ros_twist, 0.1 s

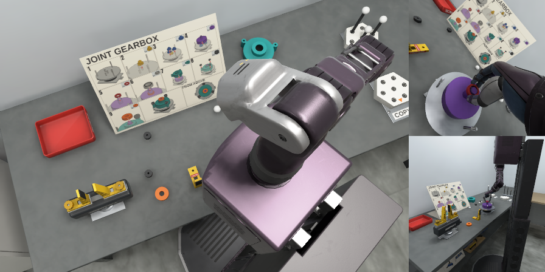R 160 -204 116, 3 2 -100, 100 -8 3, 23, tips 12 19 105, 21 54 106, 5 56 105, -8 35 48, -18 35 44. Base. Camera 25 157 1207, 22 -23 -95, -73 -69 0

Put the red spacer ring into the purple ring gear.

twist: {linear: {x: 0.000, y: 0.000, z: 0.000}, angular: {x: 0.00, y: 0.00, z: 0.00}}
gripper: {position: 0.009}
thumb: {thumb_x: 0.000, thumb_y: 0.000, thumb_z: 0.000}
index: {index_x: 0.000, index_y: 0.000, index_z: 0.000}
middle: {middle_x: 0.000, middle_y: 0.000, middle_z: 0.000}
ring: {ring_x: 0.000, ring_y: 0.000, ring_z: 0.000}
little: {little_x: 0.000, little_y: 0.000, little_z: 0.000}
cmd_vel: {linear: {x: 0.000, y: 0.000}, angular: {z: 0.00}}
